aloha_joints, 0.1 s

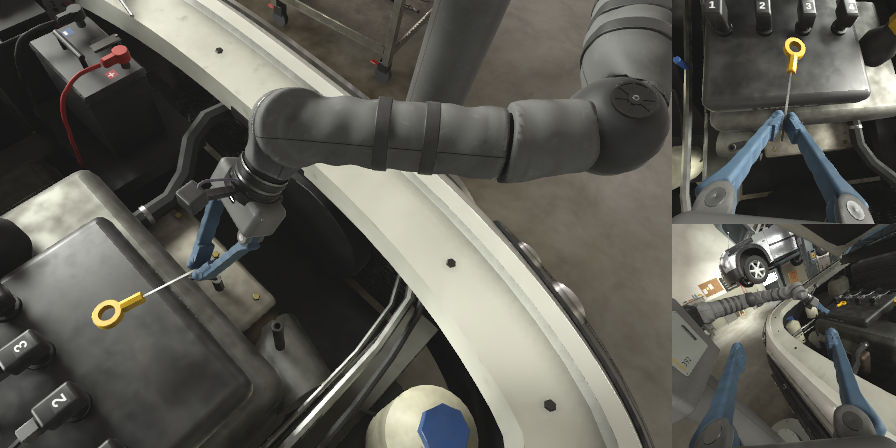R joints -4 41 32 129 -84 94 -57, 364 -245 1139, 26 96 -12, 93 -28 -22, 124. L joints 77 40 -88 83 -146 68 32, 739 250 896, 58 0 -81, -3 -100 -2, 2. Camera 765 539 1481, -33 -37 -87, -82 56 7
[1.336, 0.698, -1.527, 1.444, -2.549, 1.193, 0.560, 0.02, -0.072, 0.709, 0.564, 2.256, -1.471, 1.642, -0.999, 1.00]

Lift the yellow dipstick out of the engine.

[1.321, 0.863, -1.520, 1.622, -2.411, 1.106, 0.357, 0.00, -0.071, 0.710, 0.564, 2.256, -1.472, 1.642, -0.999, 1.00]
